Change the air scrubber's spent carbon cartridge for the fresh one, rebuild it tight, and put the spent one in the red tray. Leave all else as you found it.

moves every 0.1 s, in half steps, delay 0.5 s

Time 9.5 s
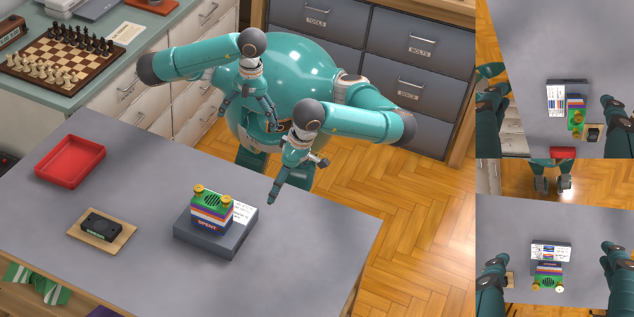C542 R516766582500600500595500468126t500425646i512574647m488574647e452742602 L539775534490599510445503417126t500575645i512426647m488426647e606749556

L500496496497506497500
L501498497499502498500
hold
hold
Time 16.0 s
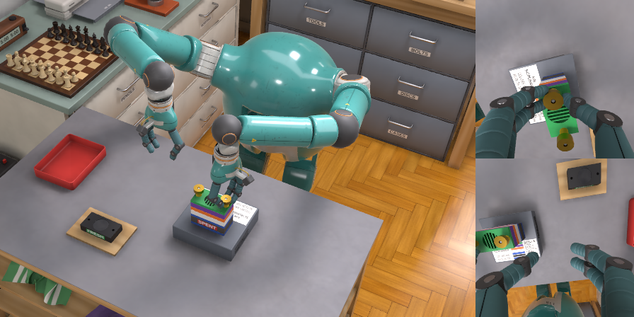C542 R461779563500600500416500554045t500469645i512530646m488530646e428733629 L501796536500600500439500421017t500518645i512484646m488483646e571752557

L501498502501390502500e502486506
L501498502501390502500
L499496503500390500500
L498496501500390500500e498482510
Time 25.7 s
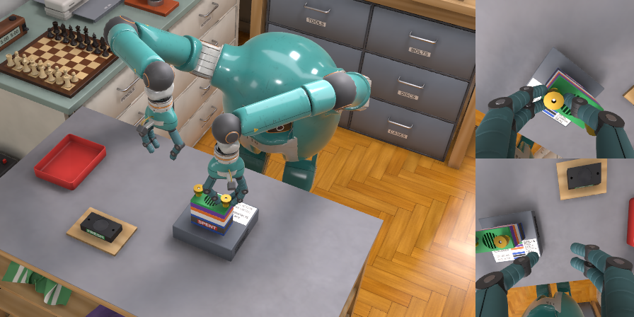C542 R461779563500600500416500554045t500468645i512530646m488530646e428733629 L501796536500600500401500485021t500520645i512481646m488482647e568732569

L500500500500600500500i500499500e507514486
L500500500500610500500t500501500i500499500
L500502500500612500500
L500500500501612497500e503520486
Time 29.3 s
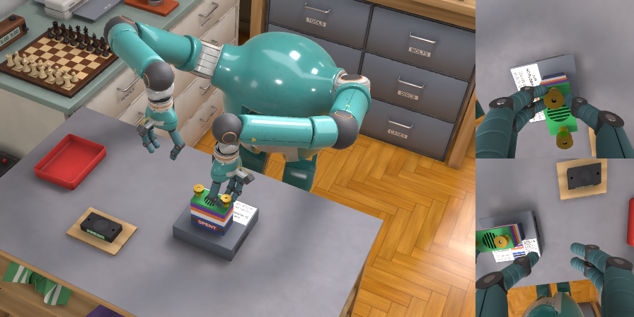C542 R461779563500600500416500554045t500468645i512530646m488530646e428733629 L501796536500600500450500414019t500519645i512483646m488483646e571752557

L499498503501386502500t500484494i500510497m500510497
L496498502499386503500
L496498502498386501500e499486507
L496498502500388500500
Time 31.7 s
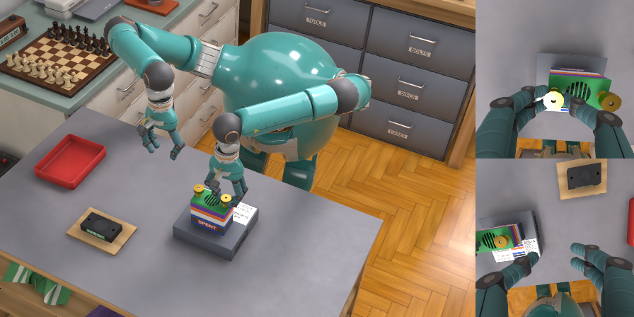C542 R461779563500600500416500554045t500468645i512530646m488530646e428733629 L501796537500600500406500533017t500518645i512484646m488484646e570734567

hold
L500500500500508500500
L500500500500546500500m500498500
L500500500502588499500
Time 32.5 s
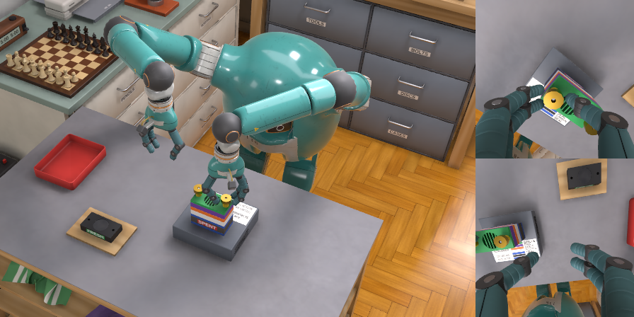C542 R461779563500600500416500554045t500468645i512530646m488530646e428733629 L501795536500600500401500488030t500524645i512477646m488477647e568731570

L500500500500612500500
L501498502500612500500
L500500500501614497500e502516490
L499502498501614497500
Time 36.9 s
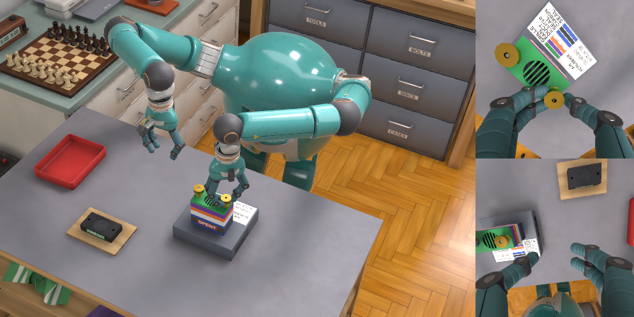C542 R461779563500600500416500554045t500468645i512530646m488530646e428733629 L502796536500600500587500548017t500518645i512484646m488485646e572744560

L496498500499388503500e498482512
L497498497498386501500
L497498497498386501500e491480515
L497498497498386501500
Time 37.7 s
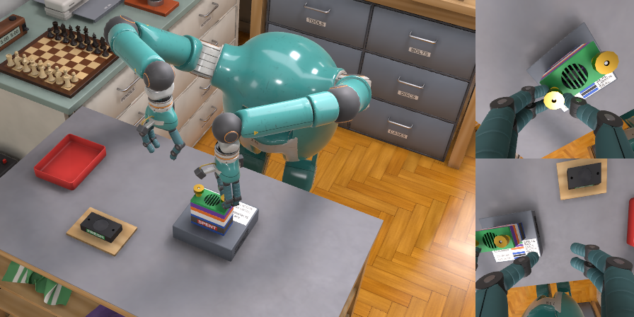C542 R461779563500600500416500554045t500468645i512530646m488530646e428733629 L501795537500600500443500582017t500518645i512484646m488485646e570737565

L501498497498434501500t500502500i500498500m500498500
Lt500503500i500497500m500497500
L499500498500496500500t500504500i500496500m500497500
L500500500m500497500
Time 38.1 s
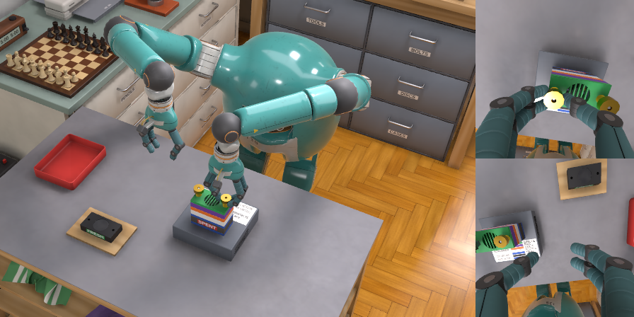C542 R461779563500600500416500554045t500468645i512530646m488530646e428733629 L501795537500600500401500513018t500518645i512483646m488484646e569733568

Lt500501500
L500500500500508500500m500498500
L500500500500548500500t500501500i500499500m500498500e502504495
L500500500502588499500i500499500m500498500
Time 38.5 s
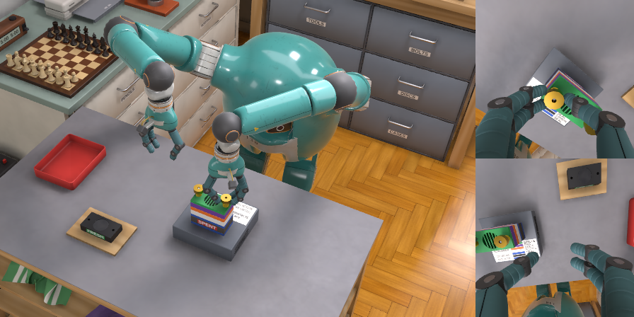C542 R461779563500600500416500554045t500468645i512530646m488530646e428733629 L501795536500600500401500483024t500522645i512480646m488481646e568732569

L500500500502608499500i500499500
L500502500502612499500m500499500e505516487
L500500500500614500500
L500500500500614500500
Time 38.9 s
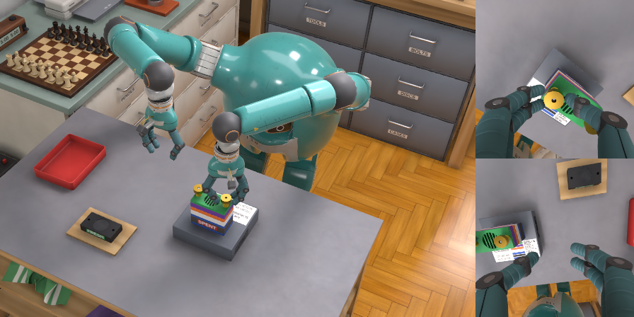C542 R461779563500600500416500554045t500468645i512530646m488530646e428733629 L501795536500600500401500489028t500523645i512478646m488479646e568732569

L500500500500614500500e505518487
L500500500502614499500
L500500500502612499500e502514490
L500500500500612500500
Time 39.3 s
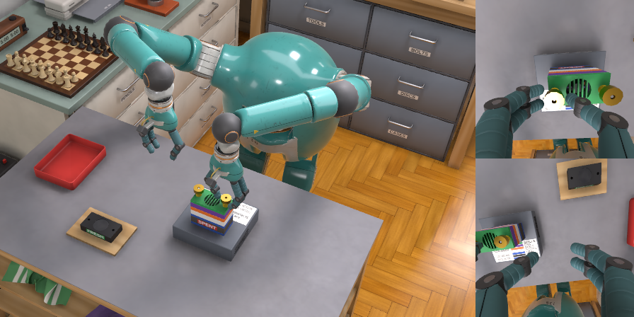C542 R461779563500600500416500554045t500468645i512530646m488530646e428733629 L501795536500600500430500571030t500524645i512477646m488477646e570736566

R500500500 L500500500500614500500
L500502500502614499500e499516492
L500500500502612499500
L498500501500612500500
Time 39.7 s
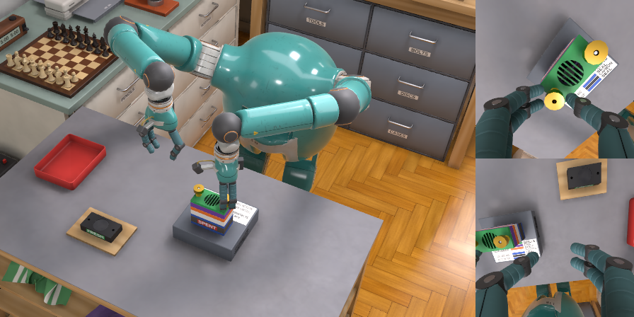C542 R461779563500600500416500554045t500468645i512530646m488530646e428733629 L501795537500600500495500600030t500524645i512477646m488477646e571739563

L500500500500612500500e501514493
L500500500500614500500
L500500500500614500500
L500500500502614499500e498512494
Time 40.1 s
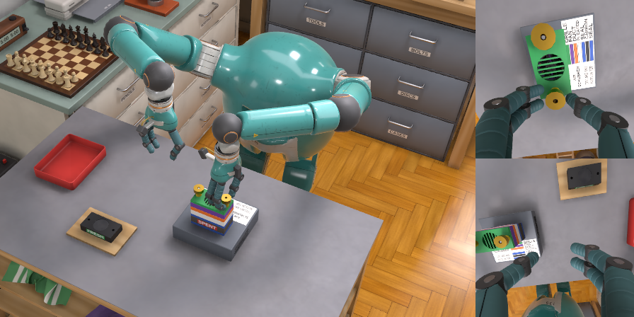C542 R461779563500600500416500554045t500468645i512530646m488530646e428733629 L501795536500600500571500570030t500524645i512477646m488477646e571742561

L500500500499614498500
L499500503500614500500
L500502500502612499500e496512495
L499500498500612500500
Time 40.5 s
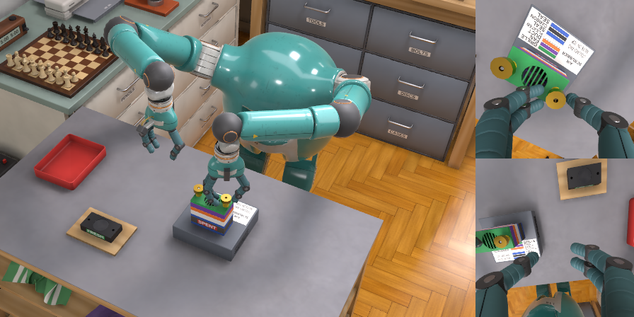C542 R461779563500600500416500554045t500468645i512530646m488530646e428733629 L501795536499600500599501484030t500524645i512477646m488477646e572747559

L500500500500614500500
L500500500500614500500e498508496
L500500500499612498500
L500500500499612498500t500496500i500504500m500504500
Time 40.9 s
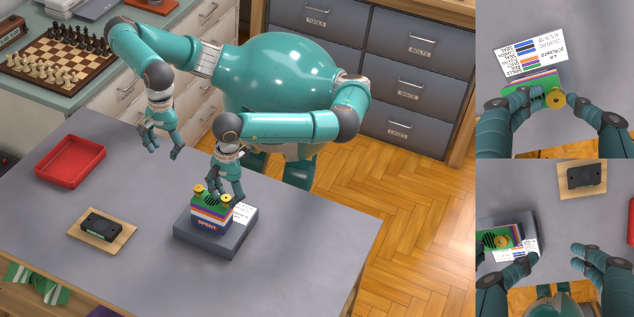C542 R461779563500600500416500554045t500468645i512530646m488530646e428733629 L501795536500600500555501416030t500524645i512477646m488477646e571749558

L500502500502614499500t500492500i500507500m500507500e498512496
L500500500502606499500t500496499i500503499m500503499
L500498500500566500500t500498500i500502500m500502500
L500500500500518500500t500501500i500505500m500499500
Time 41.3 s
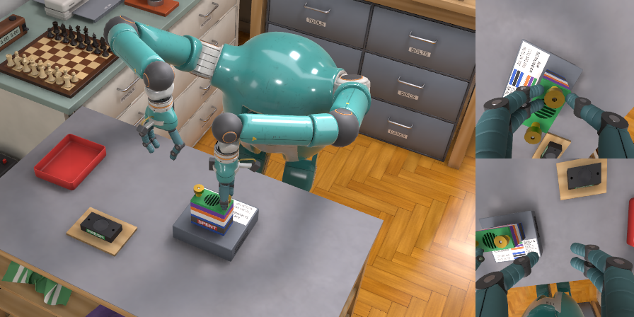C542 R461779563500600500416500554045t500468645i512530646m488530646e428733629 L501795536500600500484500401030t500524645i512477646m488477646e571751557

L500500500500458500500i500504500
L500500500500412500500t500497500i500501500m500501500e504488505
L498500501498390501500t500492497i500503498m500505498
L499498503498386501500t500488496i500507497m500509498
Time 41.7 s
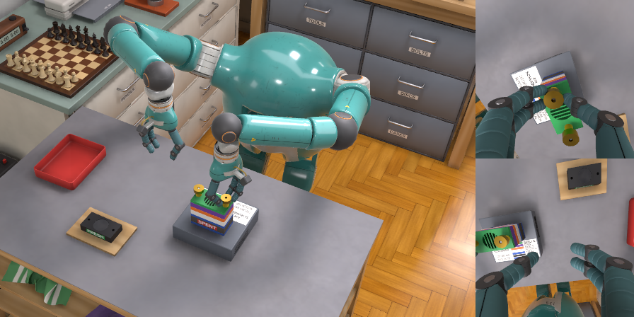C542 R461779563500600500416500554045t500468645i512530646m488530646e428733629 L501795536500600500420500440022t500520645i512481646m488481646e571753557

L499498503498386501500t500487495i500510496m500510497e502490504
L499498503501388502500t500486494i500510496
L496498502501386502500i500510496m500509497e503484507
L496498502500388500500t500484494i500511496m500510497
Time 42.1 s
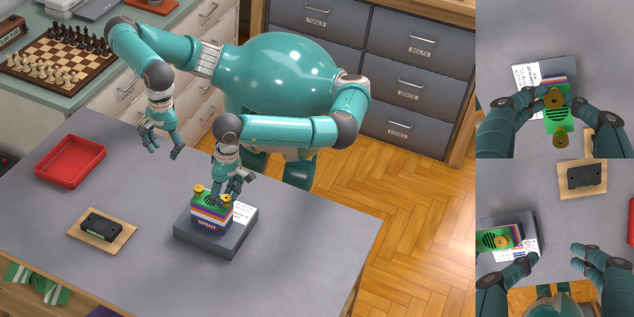C542 R461779563500600500416500554045t500468645i512530646m488530646e428733629 L501795536500600500457500409020t500519645i512483646m488482646e571752557

L496498502498388501500
L496498502498386501500e500486506
L496498502498386501500
L496498502498388501500e499486507
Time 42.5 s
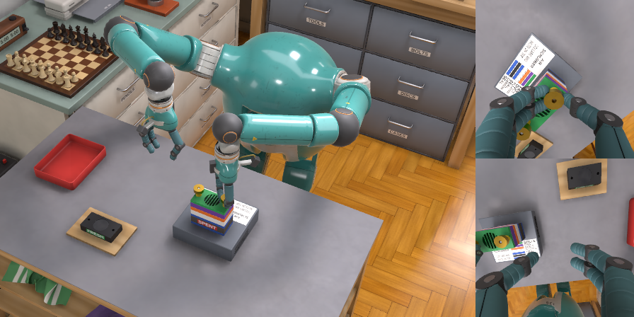C542 R461779563500600500416500554045t500468645i512530646m488530646e428733629 L502795536500600500539500408017t500518645i512484646m488484646e572750558

L496498502499388503500
L496498500501386502500e498482510
L496498500501386502500
L496498500498388501500
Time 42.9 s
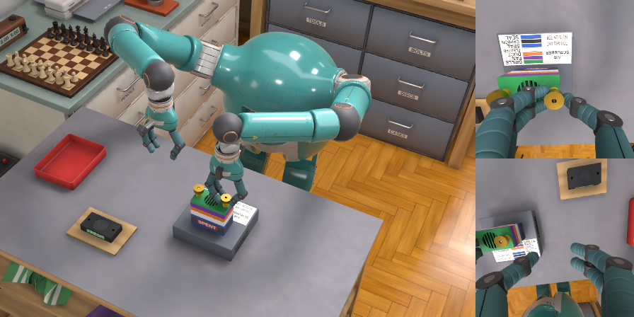C542 R461779563500600500416500554045t500468645i512530646m488530646e428733629 L502795536500600500591500457017t500518645i512484646m488484646e572748558

L497498499498386501500e498482510
L497498499498388501500
L497498499498388501500
L497498499499388503500e496482510
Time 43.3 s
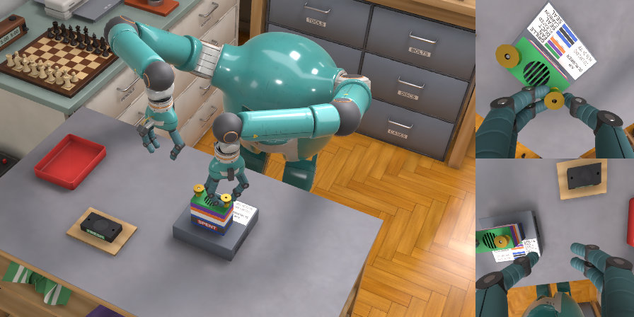C542 R461779563500600500416500554045t500468645i512530646m488530646e428733629 L502795537500600500588500547017t500519645i512485646m488485646e572744560

L497498499499386503500
L497498499498386501500e495480513
L499498498500386500500
L499498498500386500500e493480516
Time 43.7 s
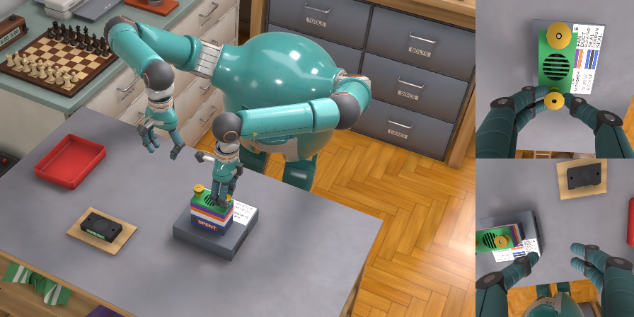C542 R461779563500600500416500554045t500468645i512530646m488530646e428733629 L501795537500600500534500594017t500518645i512485646m488484646e571742562

L499500498498388501500
L500498500498388501500
L500500500500388500500e493482516
L500500500500394500500
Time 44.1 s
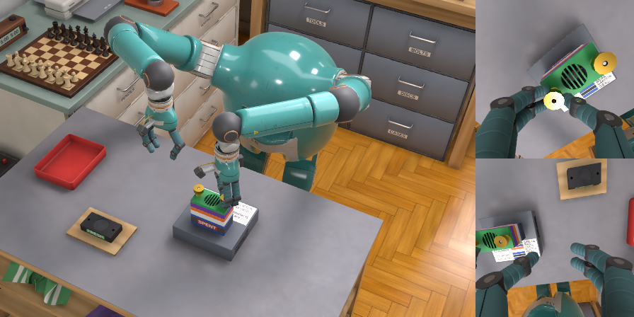C542 R461779563500600500416500554045t500468645i512530646m488530646e428733629 L501795537500600500444500583017t500518645i512484646m488484646e570737565

L500496500500432500500
L502494499
Lt500487495i500508498m500508497
L500498500t500489496i500506498m500507497
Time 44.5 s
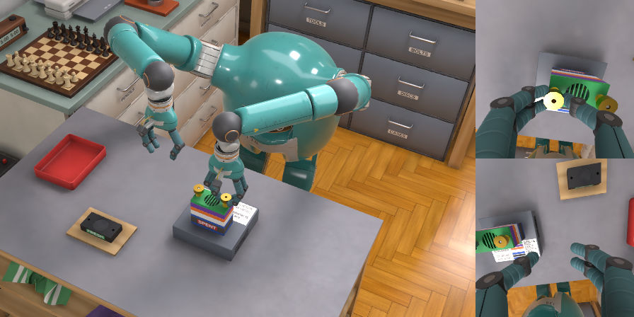C542 R461779563500600500416500554045t500468645i512530646m488530646e428733629 L501795537500600500401500514017t500518645i512484646m488484646e569733568

Li500507498
hold
L500498500
L500486500
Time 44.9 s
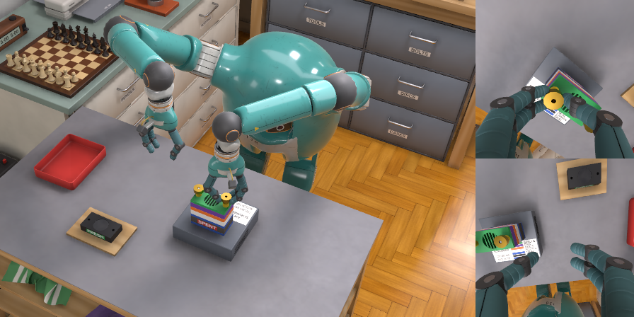C542 R461779563500600500416500554045t500468645i512530646m488530646e428733629 L501794536500600500401500484017t500518645i512484646m488484646e568732569

R502500499 L502474499
R511500491 L513470495498510501500
R527502480 L531476485500526500500
R549506462 L561490470500548500500e551496488
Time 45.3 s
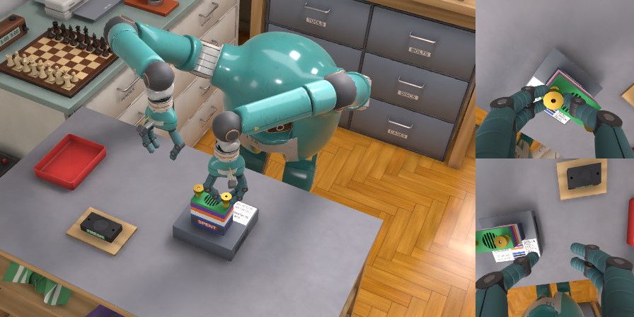C542 R461779563500600500416500554045t500468645i512530646m488530646e428733629 L501794536500600500401500484017t500518645i512483646m488483646e568732569

R569510448 L585510459500564500500
R580510441 L588538457500564500500i500508497m500508497
R580508441500498500500e571498442 L579566461502556499500
R558508457 L554594473502534499500t500490496
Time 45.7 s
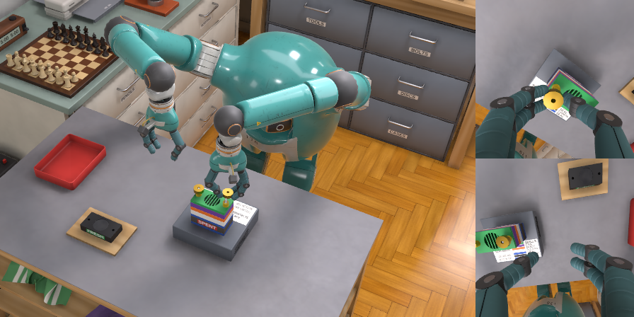C542 R462779561500600500416500554045t500468645i512530646m488530646e429733629 L503789536500600500401500490017t500518645i512483646m488483646e569731569

R534504473 L532610483500514500500e527536476
R514502488 L520620490
L517616493t500488495i500509497m500509497
L511600495t500486495i500510497m500510497
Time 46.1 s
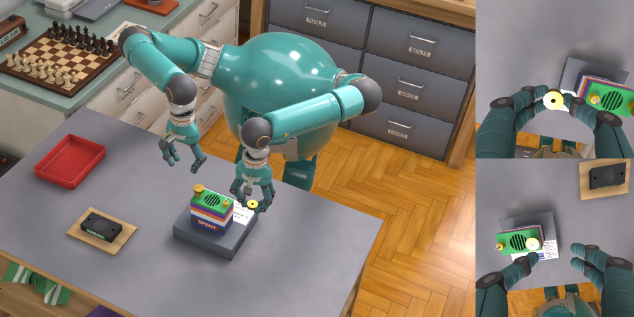C542 R477781550500600500415500553045t500468645i512530646m488530646e439733617 L520794527499600500405499533017t500518645i512483646m488483646e583732565

L507580495t500485494i500511496m500511496
L502552499e495516493
L500526500t500490496i500508497m500508497
L498508501
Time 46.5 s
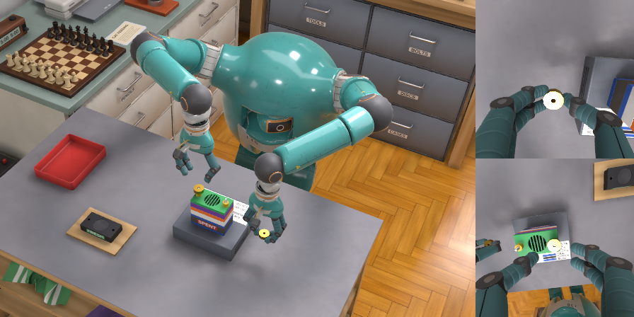C542 R484782545500600500415500553045t500468645i512530646m488530646e448733610 L527818524500600500410500543017t500518645i512483646m488483646e591741559

L500504500
hold
hold
R503516501500508500500 Lt500495498i500504499m500504499
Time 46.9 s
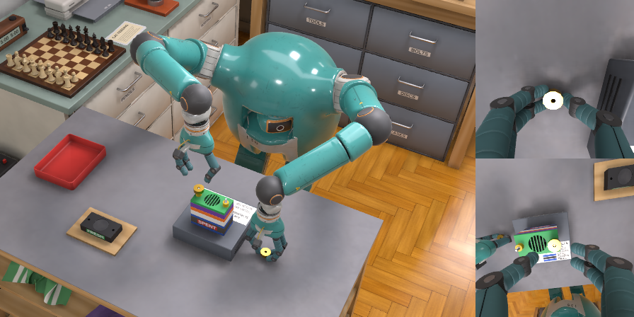C542 R484782545500600500415500553045t500468645i512530646m488530646e448733611 L528833523500600500410500543017t500517645i512483646m488483646e591748555

R503532501500514500500t500503500i500497500m500497500 Lt500500501i500501500m500501500
R503548501500518500500t500504500 Lt500501500i500498500m500498500
R504556500500518500500t500503500 L500498500500502500500t500503500i500497500m500497500
R504554500500514500500t500505499i500496499m500496499 L500484500500508500500t500504500i500496500m500496500
R503540501500508500500t500510498i500492499m500492499 L500464500499518498500t500509500i500492500m500492500
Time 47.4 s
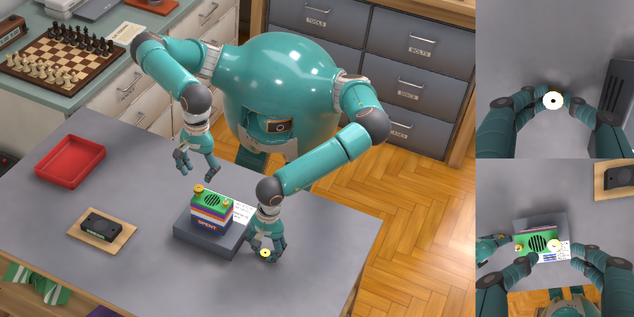C542 R484782545500600500415500553045t500468645i512530646m488530646e448733611 L528833523500600500410500543017t500517645i512483646m488483646e590748555

R501520502t500506500i500494500m500494500 L500438500499538498500t500516500i500485500m500485500
Rt500510501i500490501m500490501 L500422500500560500500t500522500i500478500m500478500
Rt500501501i500499501m500499501 L501432502500582500500e512482508
Rt500505498i500496499m500496499 L501454502502596499500e508494503
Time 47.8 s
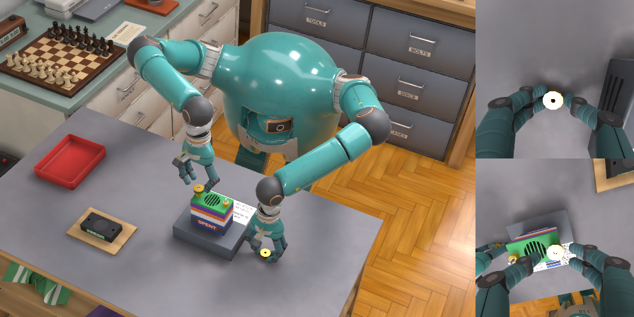C542 R484793546500600500423500564039t500472645i512528646m488528646e446736610 L528833523500600500410499544022t500520645i512481647m488480646e590748555

Rt500510495i500494497m500493497 L501472502502600499500e508504499
Rt500514494i500491496m500490496 L501478502502602499500e507508497
L501478502500602500500e507506497
Rt500514495i500491497m500489497 L501478502500602500500e506504498
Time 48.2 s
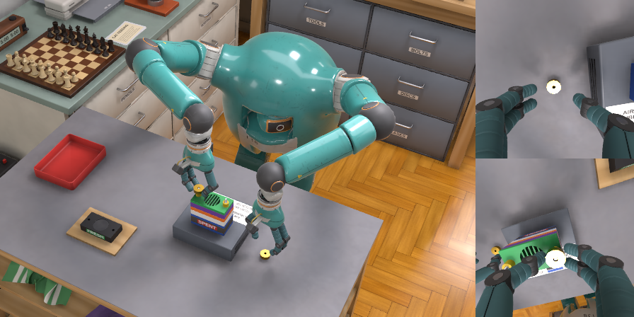C542 R485796546500600500424500565022t500481646i512519647m488519647e445737609 L528819523500600499430500571058t500539646i512463647m488463647e593745557

L501480502500602500500
L501480502500602500500
L501478502502602499500
L501478502501602497500e500502500
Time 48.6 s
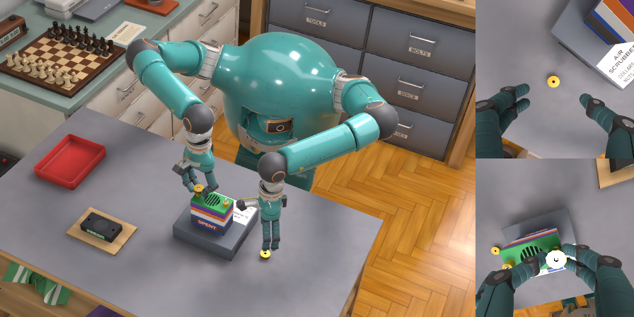C542 R485797546500600500424500565018t500482644i512517645m488518646e445738609 L528813523500600500497500600071t500545646i512456647m488456647e594745557

L499478503499602498500
L500478504500602500500
L501478502502602499500e504506498
L501478502500602500500
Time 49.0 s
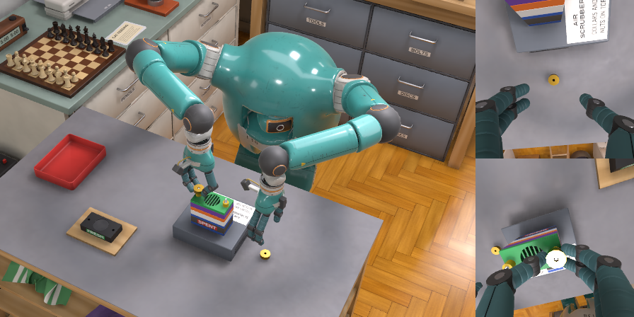C542 R485797546500600500424500565018t500483644i512517645m488518646e445737609 L529808524499600500573500568071t500545646i512456647m488456646e596747556

L499478503500602500500e500500500
L501480502502602499500e498500501
L501478502502602499500e497502499
L501480502500602500500e499504498
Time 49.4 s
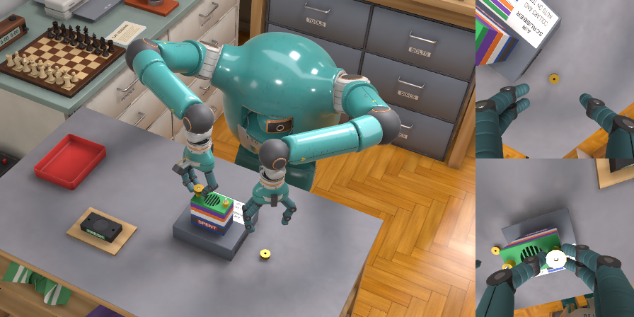C542 R485796546500600500424500565018t500483644i512517645m488518646e445737609 L529804524500600500600500509071t500545646i512456647m488456646e596748556

L501478502500602500500e497502499
L501478502500602500500e497502499
L499478503500602500500e497502499
L500478504499600498500e496500500
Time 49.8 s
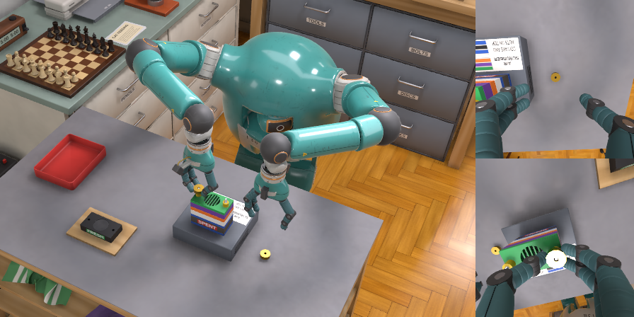C542 R485796546500600500424500565018t500483645i512517645m488518646e445737609 L529798525500600500573501431071t500545646i512456647m488456646e596748555

L501482502499586498500e496500500
L501484502500570500500
L500492500500542500500
hold
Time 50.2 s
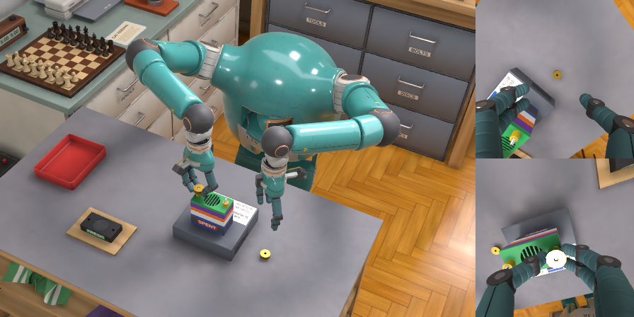C542 R485796546500600500424500565018t500483645i512517645m488518646e445737609 L529794525499600500515500401071t500545646i512456647m488456646e596749555

hold
hold
R500498500500454500500t500516493i500490496m500488495e498502501
R501498502500408500500i500489497m500487495
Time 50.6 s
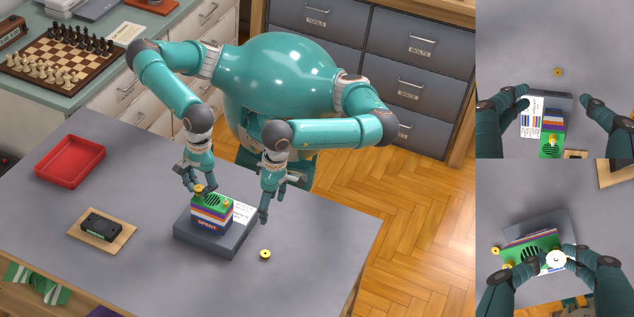C542 R485796546500600500424500565018t500483645i512517645m488518646e445737609 L529790525500600500458500409071t500545646i512456647m488456646e596749555

R499498503500390500500t500517493i500488496m500486495
R499498503500388500500e490516496
R499498503500386500500
R499500503500386500500
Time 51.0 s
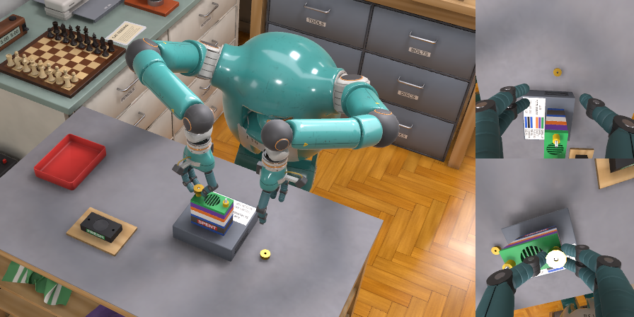C542 R485796546500600500417500555018t500483644i512517645m488518646e445738609 L529790525500600500456500410071t500545646i512456647m488456646e595749555

R498498501500386500500e493516494
R498498501500386500500
R498500501500386500500
R498500501500388500500e497514493
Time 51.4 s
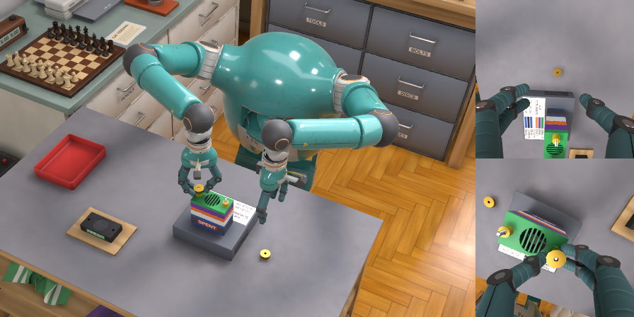C542 R485796546500600500403500476017t500483645i512516645m488517646e442741608 L529790525500600499456499410071t500545646i512456647m488456646e595749555

R498498501501388502500
R498498501501386502500
R498500501500386500500e496514495
R498500501500388500500
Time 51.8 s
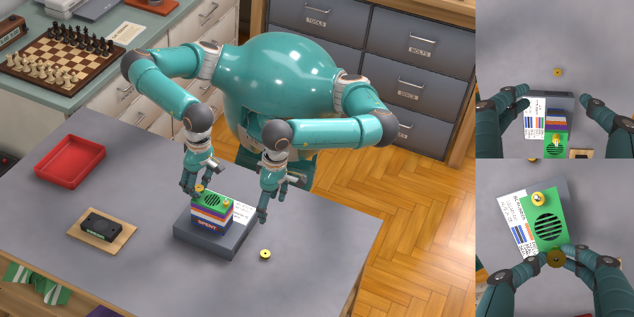C542 R485796547500600500453500412017t500483645i512516645m488517646e441746607 L529790525500600499456500410071t500545646i512456647m488456646e595749555

R499498498500386500500
R499500498500386500500e500512494
R500500500500388500500
R500498500501386502500
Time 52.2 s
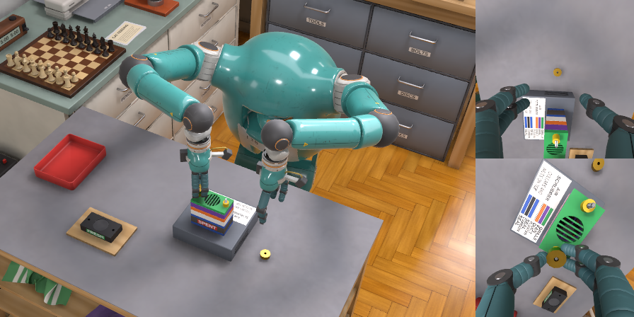C542 R484796547500600500533500406017t500483645i512517646m488517646e440749606 L529790525500600500456500410071t500545646i512456647m488456646e595749555

R499500498501386502500e500510496
R500500500502386499500
R500500500500388500500
R500500500500388500500e500510496
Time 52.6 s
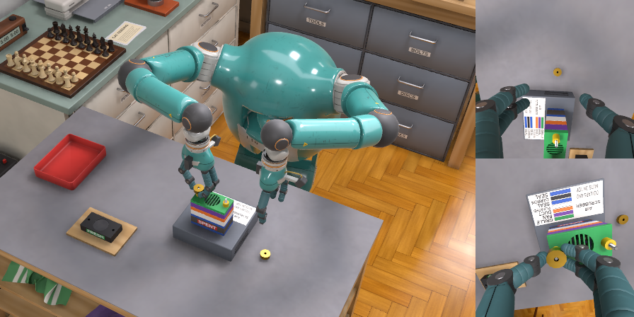C542 R484796546500600500592500461017t500483645i512517646m488518646e439752605 L529790525500600499456500410071t500545646i512456647m488456646e595749555

R500498500501386502500
R500498500501386502500
R501500502500386500500e500508496
R501500502500388500500t500513495i500491497m500490496
